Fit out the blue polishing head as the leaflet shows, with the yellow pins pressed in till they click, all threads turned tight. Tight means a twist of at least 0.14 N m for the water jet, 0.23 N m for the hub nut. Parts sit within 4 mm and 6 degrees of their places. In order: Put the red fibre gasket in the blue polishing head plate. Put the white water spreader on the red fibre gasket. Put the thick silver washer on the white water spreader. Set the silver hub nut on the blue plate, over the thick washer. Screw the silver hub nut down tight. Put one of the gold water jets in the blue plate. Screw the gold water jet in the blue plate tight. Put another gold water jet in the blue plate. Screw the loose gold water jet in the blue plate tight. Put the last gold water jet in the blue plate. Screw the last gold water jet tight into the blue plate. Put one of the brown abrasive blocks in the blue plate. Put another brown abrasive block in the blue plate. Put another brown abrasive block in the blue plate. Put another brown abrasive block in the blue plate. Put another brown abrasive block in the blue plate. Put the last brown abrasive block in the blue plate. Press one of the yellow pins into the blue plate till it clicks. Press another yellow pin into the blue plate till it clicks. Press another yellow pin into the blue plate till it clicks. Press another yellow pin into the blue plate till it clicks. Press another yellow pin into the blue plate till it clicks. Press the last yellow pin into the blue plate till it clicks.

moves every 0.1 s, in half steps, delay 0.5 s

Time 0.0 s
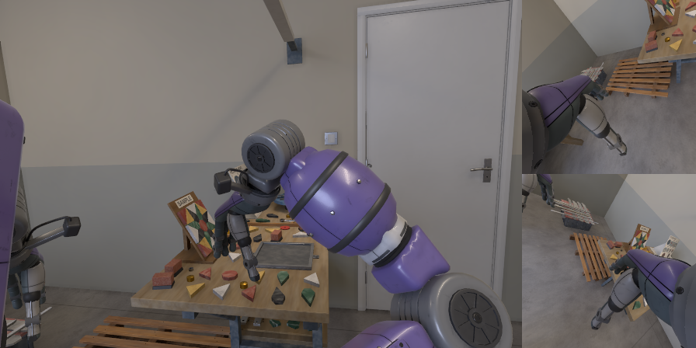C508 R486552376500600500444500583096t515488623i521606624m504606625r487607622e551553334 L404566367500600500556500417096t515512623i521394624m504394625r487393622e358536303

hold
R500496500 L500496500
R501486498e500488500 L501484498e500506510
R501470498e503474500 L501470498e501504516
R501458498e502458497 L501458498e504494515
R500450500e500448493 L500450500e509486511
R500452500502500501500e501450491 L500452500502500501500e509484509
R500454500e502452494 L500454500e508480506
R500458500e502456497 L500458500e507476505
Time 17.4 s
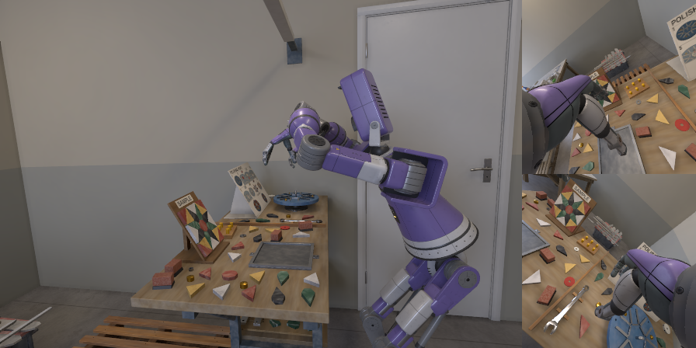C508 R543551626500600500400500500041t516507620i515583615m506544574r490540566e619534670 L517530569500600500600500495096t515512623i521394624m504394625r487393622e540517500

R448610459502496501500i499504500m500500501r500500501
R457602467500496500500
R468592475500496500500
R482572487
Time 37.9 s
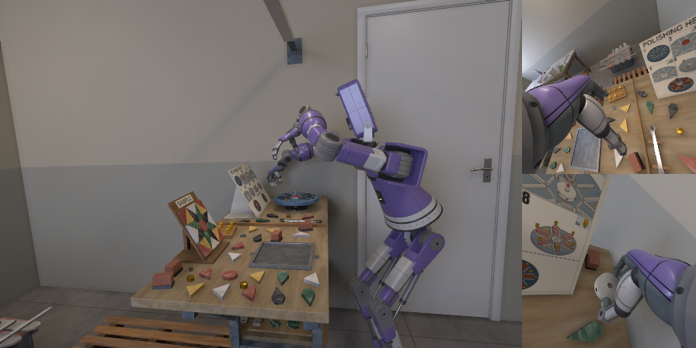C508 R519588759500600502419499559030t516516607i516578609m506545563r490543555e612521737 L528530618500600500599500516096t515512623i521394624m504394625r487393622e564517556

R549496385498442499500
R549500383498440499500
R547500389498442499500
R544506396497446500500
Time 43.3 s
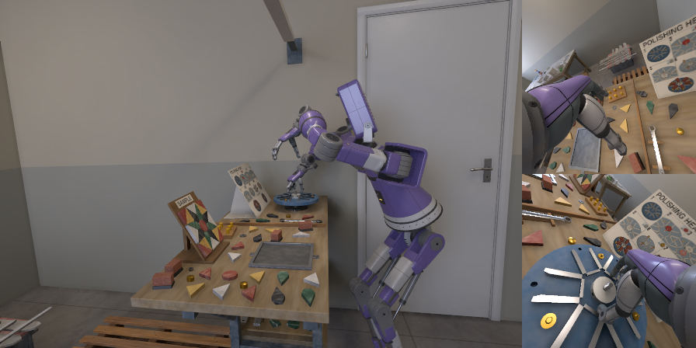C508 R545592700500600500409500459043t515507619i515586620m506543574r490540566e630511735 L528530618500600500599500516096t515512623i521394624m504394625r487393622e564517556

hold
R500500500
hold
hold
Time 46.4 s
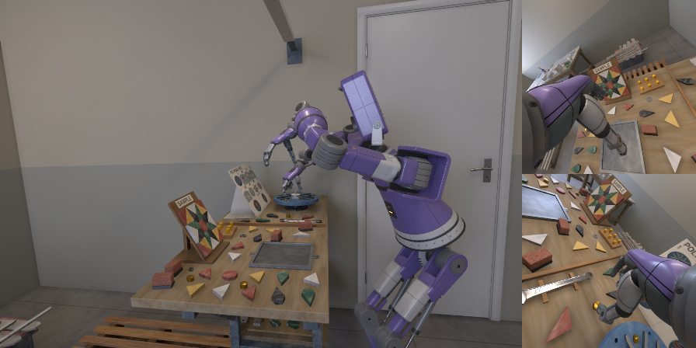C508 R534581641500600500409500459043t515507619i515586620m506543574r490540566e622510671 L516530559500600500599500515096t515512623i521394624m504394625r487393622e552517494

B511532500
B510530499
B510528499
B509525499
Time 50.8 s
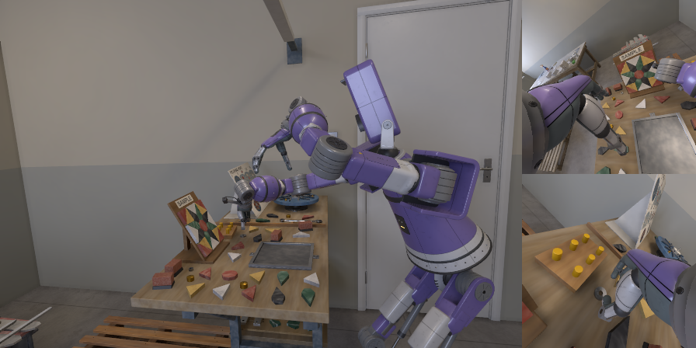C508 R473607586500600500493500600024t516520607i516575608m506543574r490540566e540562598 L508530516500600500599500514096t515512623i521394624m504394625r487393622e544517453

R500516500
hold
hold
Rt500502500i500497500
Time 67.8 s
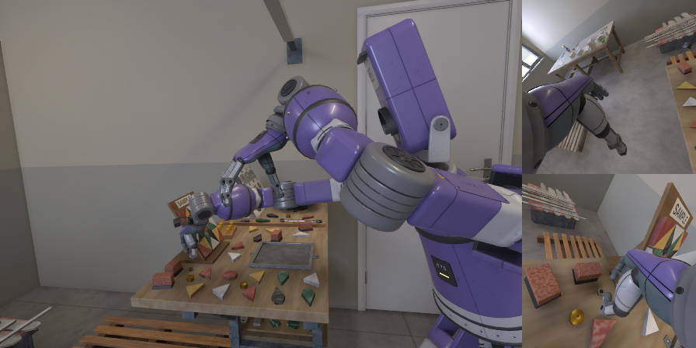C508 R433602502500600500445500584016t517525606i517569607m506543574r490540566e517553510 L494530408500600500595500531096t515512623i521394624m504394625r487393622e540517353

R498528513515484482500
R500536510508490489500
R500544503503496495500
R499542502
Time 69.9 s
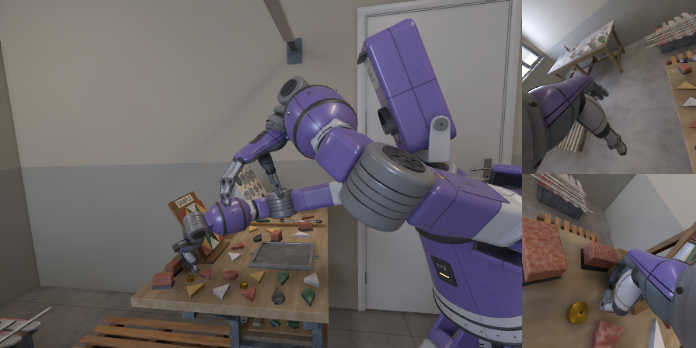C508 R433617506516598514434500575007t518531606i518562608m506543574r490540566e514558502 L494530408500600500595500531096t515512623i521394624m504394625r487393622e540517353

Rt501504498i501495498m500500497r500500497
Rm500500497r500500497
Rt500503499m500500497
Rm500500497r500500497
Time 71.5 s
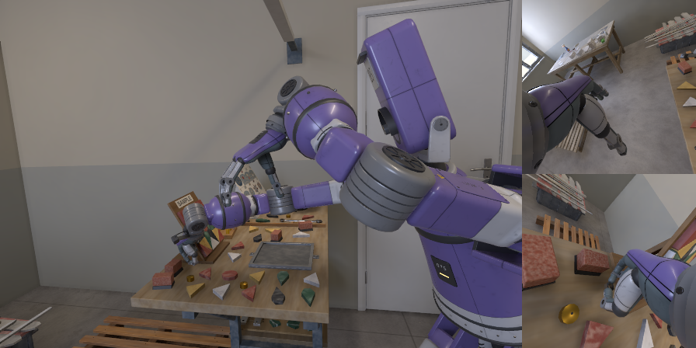C508 R433606506515598514433500574005t518532606i518561608m507544564r490542556e514555505 L494530408500600500595500531096t515512623i521394624m504394625r487393622e540517353

R615454476500428497500
R619454474500426497500
R617454473500426497500
R609460474500432497500
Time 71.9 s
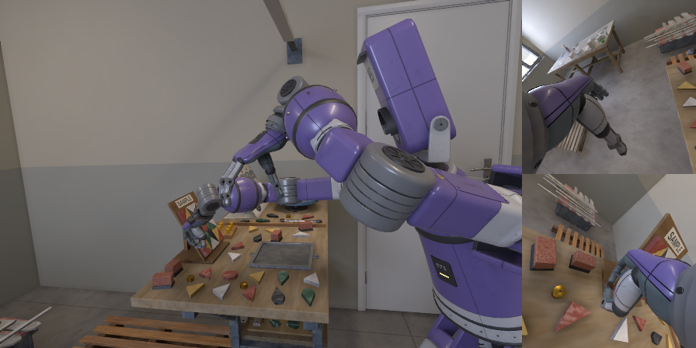C508 R445593503510598518416499554005t518532606i518561608m506545563r490542556e525550521 L494530408500600500595500531096t515512623i521394624m504394625r487393622e540517353

R597462478497440498500e604462537
R573472483497454498500e582478523
R550480489497468498500e557486513
R523492495498482499500
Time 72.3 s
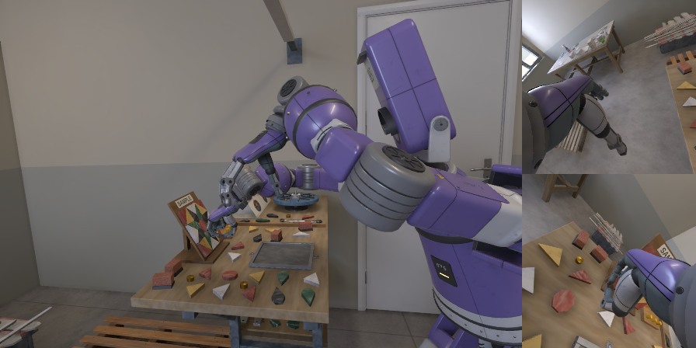C508 R468583498500598522400499505005t518532606i518561608m506545563r490542556e548540538 L494530408500600500595500531096t515512623i521394624m504394625r487393622e540517353

R508498499
hold
hold
hold
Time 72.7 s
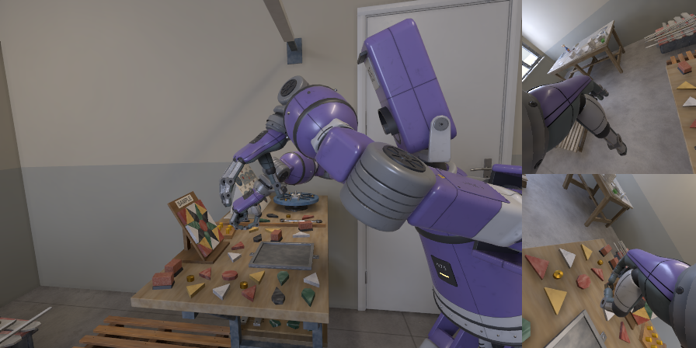C508 R484577495493598520404499471005t518532606i518561608m506545563r490542556e565534544 L494530408500600500595500531096t515512623i521394624m504394625r487393622e540517353

B499498499
B498494496
B497489494
B495484491
B494479489
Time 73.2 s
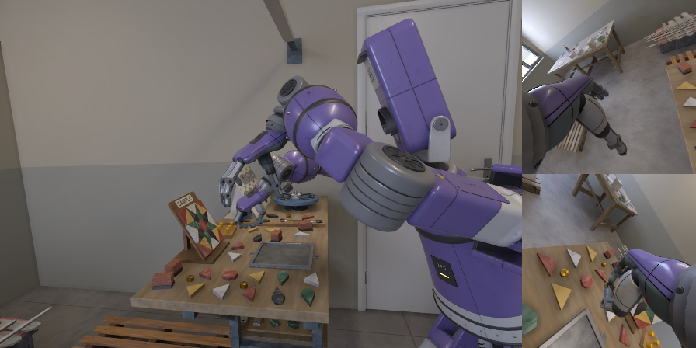C508 R485576494493598520405500468005t518532606i518561608m506545563r490542556e567533544 L494530408500600500595500532096t515512623i521394624m504394625r487393622e540517353

B493475486
B492473485
B491470483
B489467481
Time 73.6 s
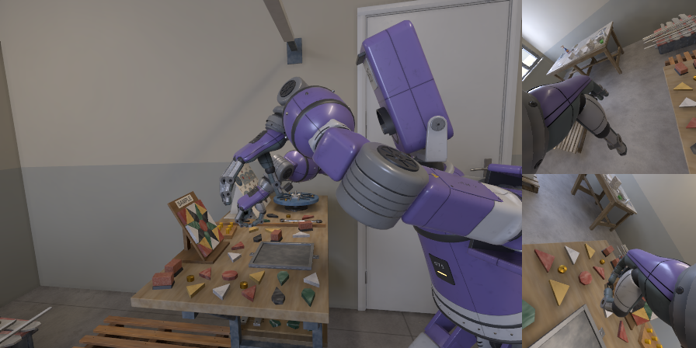C508 R486576500493598520405500470005t518532606i518561608m506545563r490542556e569533549 L493530414500600500595500530096t515512623i521394624m504394625r487393622e539517358

B489464480
B488463479
B488461478
B488461478
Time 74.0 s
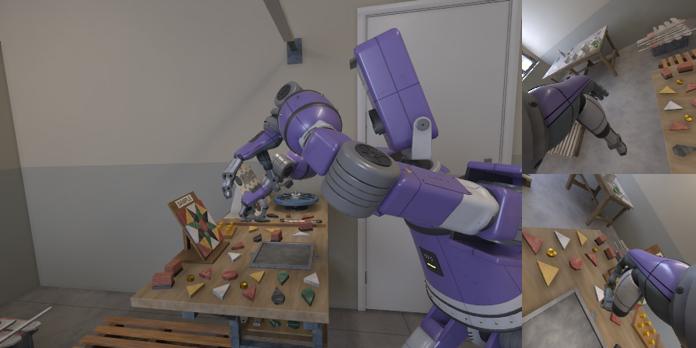C508 R489576518494598520403500474005t518532606i518561608m506545563r490542556e574533562 L493530431500600500597500526096t515512623i521394624m504394625r487393622e535517373

B488462478
B488462478
B489463479
B489464480
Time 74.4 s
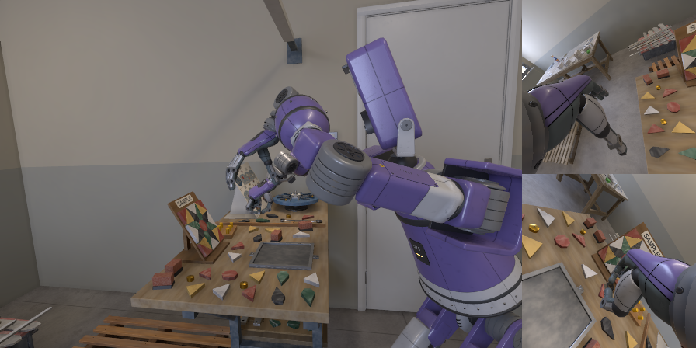C508 R495576542495598520402500480005t518532606i518561608m506545563r490542556e582533581 L493530455500600500598500520096t515512623i521394624m504394625r487393622e532517395

B490466481
B491470483
B492473485
B492476486
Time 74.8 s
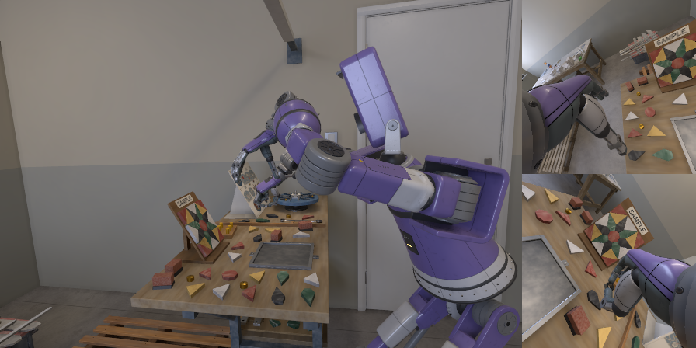C508 R503576566497598520401499486005t518532606i518561608m506545563r490542556e592533599 L495530479500600500599500514096t515512623i521394624m504394625r487393622e530517416

B494480488
Rt498503499i501494497r500501500 B495484491
B497489494
B498493496
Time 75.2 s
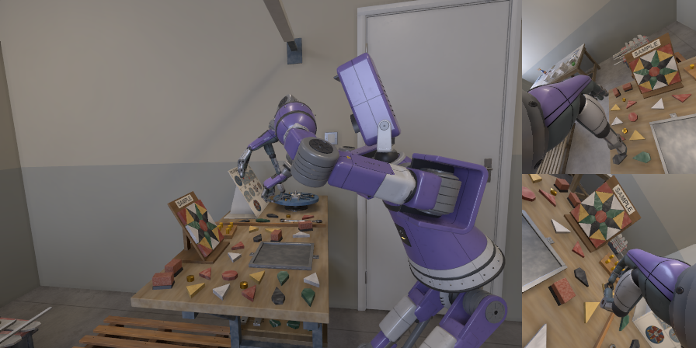C508 R509576585498598521400500491005t518532606i518561608m506545563r490542556e600533614 L497530499500600500600500508096t515512623i521394624m504394625r487393622e530517435

hold
B500497498
B500493497
B500488494
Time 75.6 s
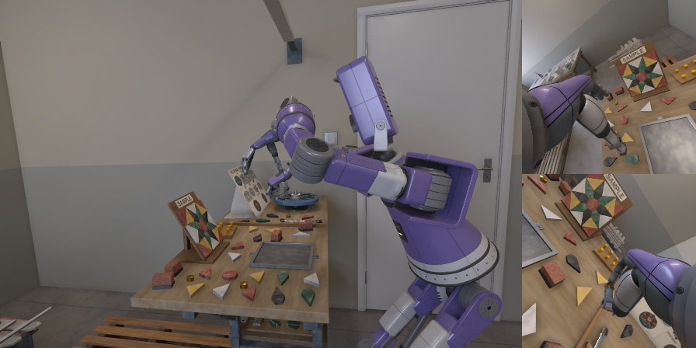C508 R514576595498598520400499494005t517532606i518560608m506545563r490543556e606533622 L499530510500600500600500506096t515512623i521394624m504394625r487393622e530517444

B499484492
B499480490
B499476488
B500473485
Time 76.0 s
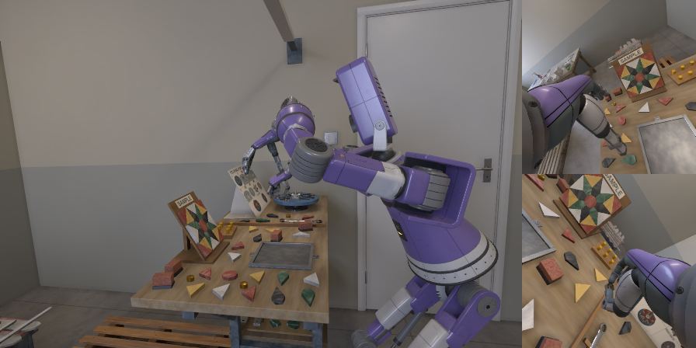C508 R515576597498598521400500495005t517532606i518560608m506545563r490543556e607533624 L500530512500600500600500505096t515512623i521394624m504394625r487393622e529517447

B500470484
B499467483
B499464481
B499463480
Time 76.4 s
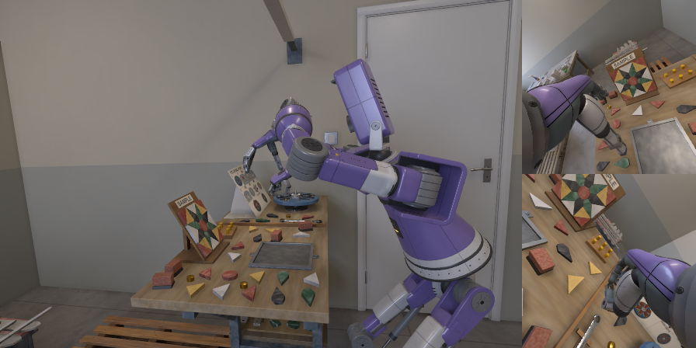C508 R518576608499598521400500498005t517532606i518560608m506545563r490543556e610533632 L500530523500600500600500502096t515512623i521394624m504394625r487393622e528517457

Rt501503498 B499462479
B499461479
B499461479
B498460479
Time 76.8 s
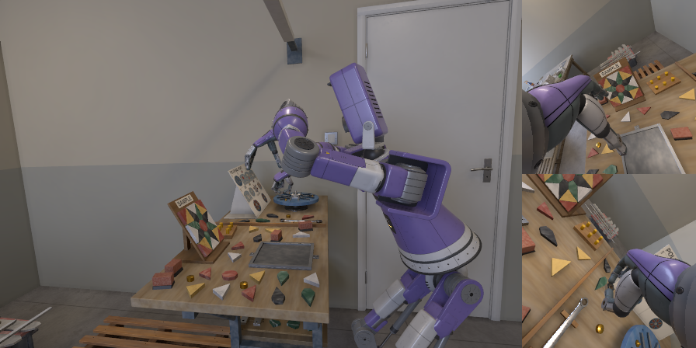C508 R523576627500598521400500503005t516532606i518560608m506545563r490543556e616533646 L501530543500600500600500497096t515512623i521394624m504394625r487393622e526517475

B498461480
B499463481
B499464481
B499467482
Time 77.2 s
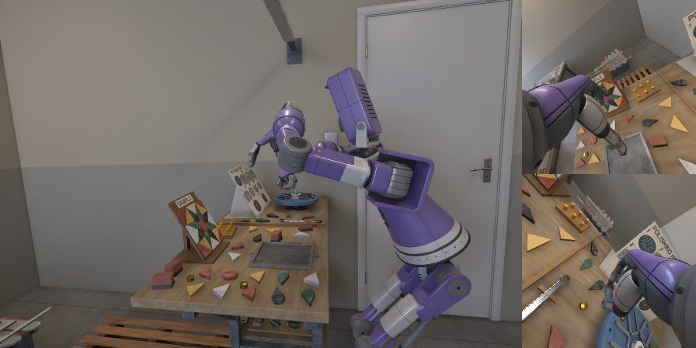C508 R531576649501598521400500509005t517532606i518560608m506545563r490543556e625533662 L504530566500600500600500491096t515512623i521394624m504394625r487393622e524517497

B499469484
B500473486
B500476487
B500480489
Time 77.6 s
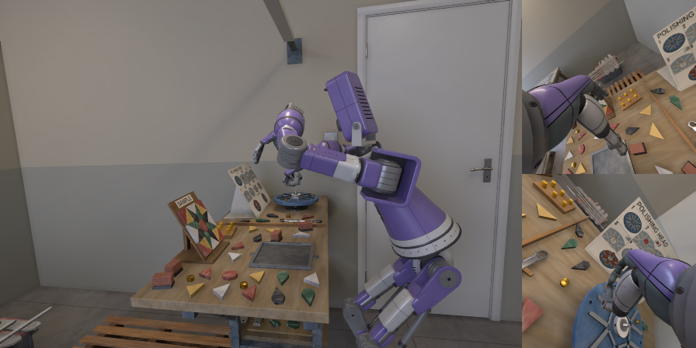C508 R539576670503598521401500514005t517532606i518560608m506545563r490543556e635533677 L508530589500600500599500485096t515512623i521394624m504394625r487393622e524517519

B499484492
B499488494
B500492496
hold
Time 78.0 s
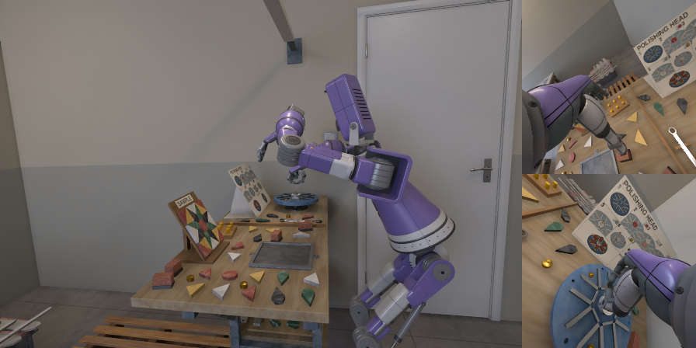C508 R547576685503598520402500519005t517532606i518560608m507545563r490543556e642533688 L512530606500600500598500481096t515512623i521394624m504394625r487393622e525517535

hold
hold
hold
hold
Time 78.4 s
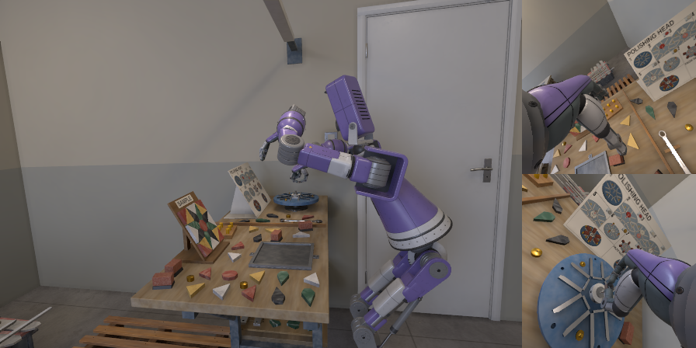C508 R551576692504598520402499521005t517532606i518560608m506545563r490543556e646533693 L514530614500600500598500479096t515512623i521394624m504394625r487393622e526517542

hold
hold
hold
R499500502500482500500
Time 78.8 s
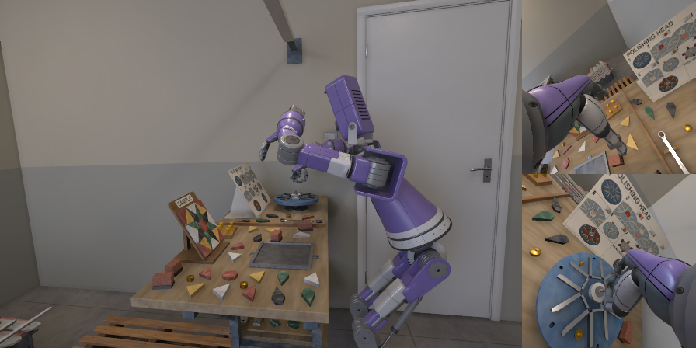C508 R550576692504598520402500521005t517532606i518560608m506545563r490543556e646533693 L514530613500600500598500479096t515512623i521394624m504394625r487393622e526517542

R498504503500462500500
R498506506500442500500
R497504508500430500500
R496504509500426500500
R496506509500424500500
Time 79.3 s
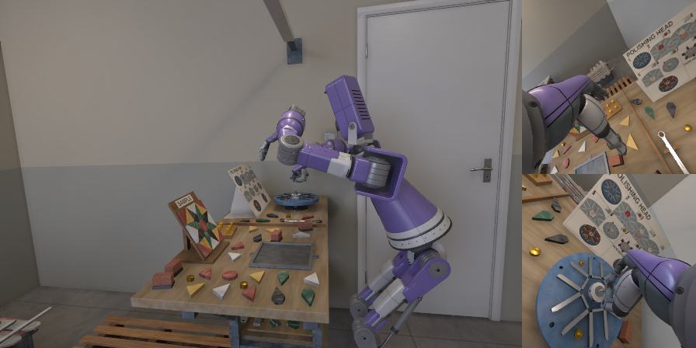C508 R550576692504598520402500520005t517532606i518560608m507545563r490543556e646533693 L514530613500600500598500479096t515512623i521394624m504394625r487393622e526517542

R494506508500424500500
R494506508500424500500
R495506507500422500500
R494506508500424500500
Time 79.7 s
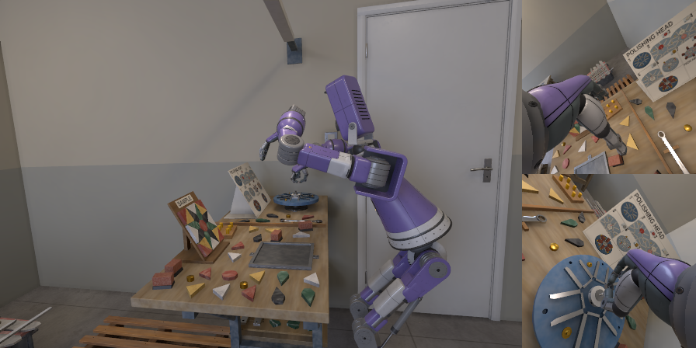C508 R549577693495598520403500477005t517532606i518560608m506545563r490543556e648532692 L514530614500600500598500479096t515512623i521394624m504394625r487393622e526517542

R494506508500424500500
R494506508500424500500
R496506509502424501500
R493506510502424501500
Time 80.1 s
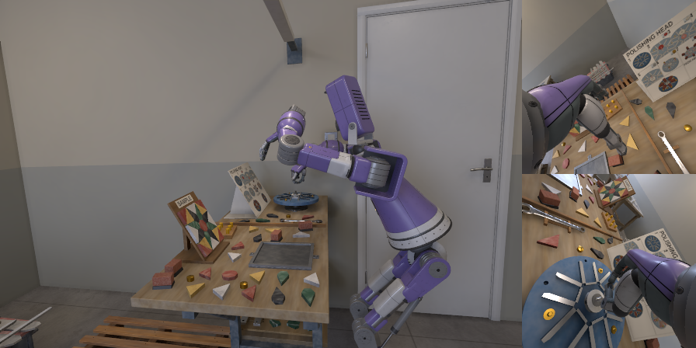C508 R548579695486598514429500429005t517532606i518560608m506545563r490543556e640535695 L514530614500600500598500479096t515512623i521394624m504394625r487393622e526517542

R493506510501424498500e413512502
R493508510501426498500
R493512510503428500500
R493524510503434500500
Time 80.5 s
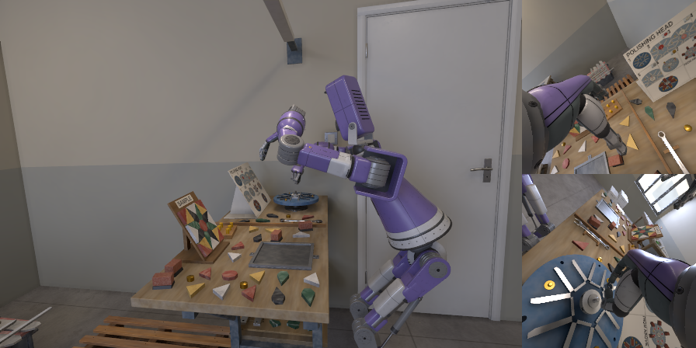C508 R547580696480598504477499403005t517532606i518560608m506545563r490543556e625540698 L514530614500600500598500479096t515512623i521394624m504394625r487393622e526517542

R494536505503456500500e453504494
R498542503503478500500
R500528503503492500500
hold
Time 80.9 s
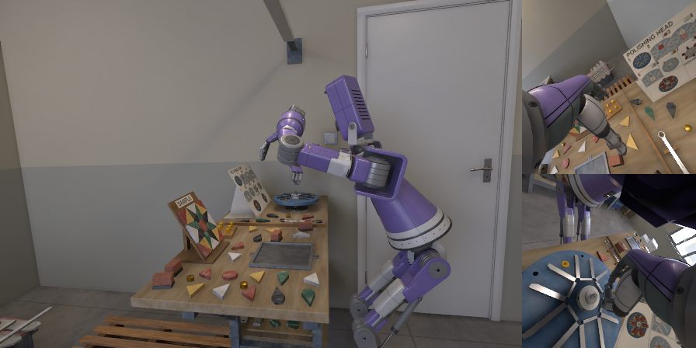C508 R546581698480598492531499405005t517532606i518560608m506545563r490543556e608542698 L514530614500600500598500479096t515512623i521394624m504394625r487393622e526517543

hold
hold
R500502500
R500508500
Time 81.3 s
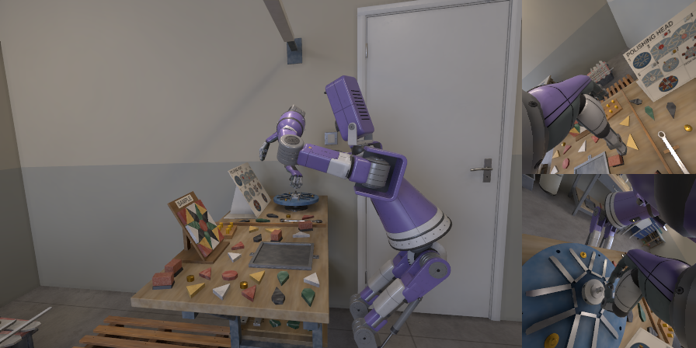C508 R545588699483598488556499417005t517532606i518560608m506545563r490543556e602543696 L514530614500600500598500479096t515512623i521394624m504394625r487393622e526517543

R500512500
R500512500
R500510500
R500512500
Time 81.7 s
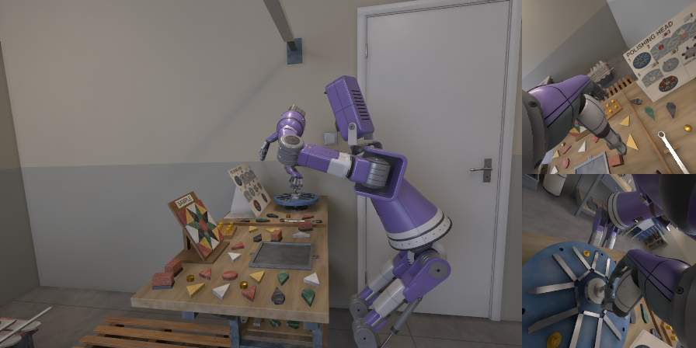C508 R545589699483598488556500417005t517532606i518560608m506545563r490543556e602543696 L514530614500600500598500479096t515512623i521394624m504394625r487393622e526517543

R500512500
R500512500
R500510500
R500498500
